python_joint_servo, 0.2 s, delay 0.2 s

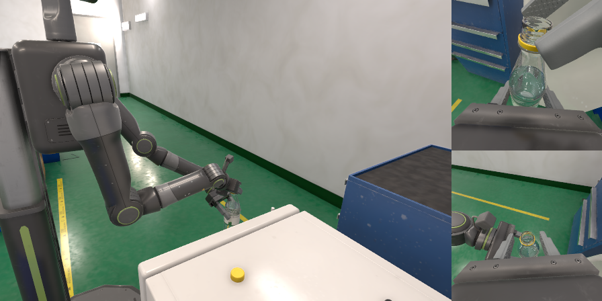R joints 7 -9 94 20 -56 -38, 571 -85 824, 67 42 -62, 53 -85 0, 54. L joints 34 -10 27 66 -45 -102, 577 -84 710, 29 -80 -53, -94 -34 0, 62. Torso joints 763. Camera 54 -886 1342, 48 81 -35, 87 -50 4
right.servo_j([0.116, -0.155, 1.642, 0.351, -0.984, -0.655])
right.gripper.move(0.054)
left.servo_j([0.588, -0.181, 0.475, 1.152, -0.782, -1.785])
left.gripper.move(0.062)
torso.move(0.763)

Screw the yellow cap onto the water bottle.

right.servo_j([0.080, -0.049, 1.914, 0.350, -1.287, -0.643])
left.servo_j([0.592, -0.180, 0.464, 1.170, -0.780, -1.802])
left.gripper.move(0.057)
